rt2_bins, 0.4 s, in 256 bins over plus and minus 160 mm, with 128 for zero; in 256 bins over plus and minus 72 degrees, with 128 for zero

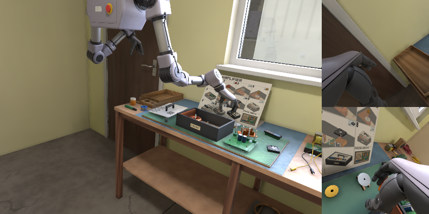R 442 -473 112, 0 -1 -100, 49 -87 1, 44, tips 15 17 125, 23 76 125, 5 76 125, -11 40 66, -27 37 60. L 440 320 353, 0 0 -100, -100 0 0, 96, tips 15 12 123, 26 -105 124, 5 -106 125, -16 -106 122, -40 -102 103. Base. Camera -776 -977 536, 73 61 -32, 66 -75 7

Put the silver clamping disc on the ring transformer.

0 134 120 124 128 128 102 89 128 120 128 129 136 128 128 137 128 128 128 128 128 128 128 128 128 128 128 128 128 0 128 128 128 128 128 128 128 128 128 128 128 128 128 128 128 128 128 128
